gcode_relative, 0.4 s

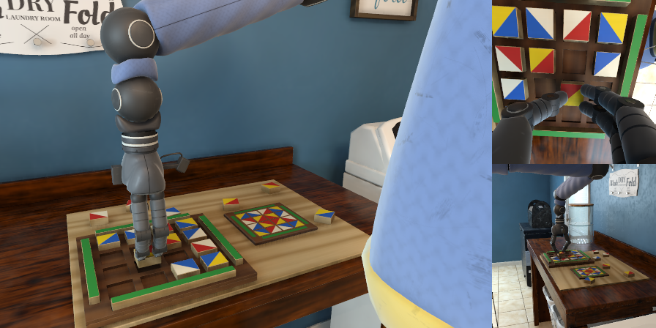R 647 63 974, 1 1 -100, -97 26 0, 19, tips 0 -22 177, 15 20 179, -15 20 178. Base. Camera 76 325 1310, 72 -63 -29, -66 -75 1

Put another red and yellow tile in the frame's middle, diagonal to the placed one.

G91 G1 X-0.4 Y1.7 Z-8.7 A0.1 B0.0 C0.5 S3.6
